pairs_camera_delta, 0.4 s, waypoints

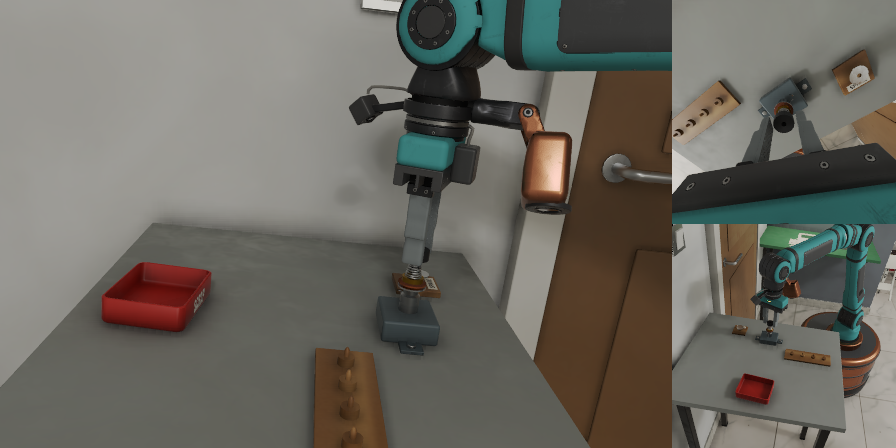R 86 24 666, -11 96 28, 34 -23 91, 33. Camera 293, 11 -96 -27

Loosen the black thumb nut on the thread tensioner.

position x=+0 y=+0 z=+0 rotation rx=-0.4 ry=+2.1 rz=+0.5 grip=-33
